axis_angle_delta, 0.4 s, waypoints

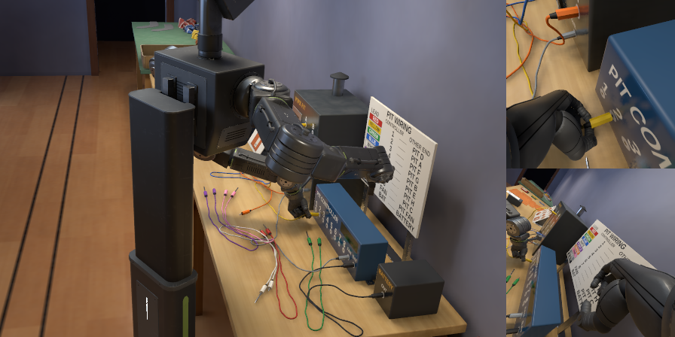R 299 -400 346, 31 14 -94, 85 40 34, 13, tips 14 21 91, 14 58 92, 6 37 62, -8 34 56, -18 33 50. L 469 -67 33, 18 -67 -72, -42 -71 56, 0, tips 11 -36 89, 16 -43 90, 6 -38 52, -9 -36 47, -19 -35 42. Base. Camera -869 -1113 994, 64 64 -42, 73 -69 5

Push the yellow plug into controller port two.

right position: 0.1 -0.1 -0.1; gripper: 1.3; thumb: 0.0 0.0 0.0; index: 0.0 -0.1 0.0; middle: 0.0 0.0 0.0; little: 0.0 0.0 0.0
left position: 0.4 -0.3 0.4; rotation: 0.82 0.57 0.08 0.1; thumb: 0.3 0.2 0.0; index: 0.0 -0.1 0.0; middle: 0.0 0.1 0.8; ring: 0.1 0.1 0.5; little: 0.1 0.2 0.5
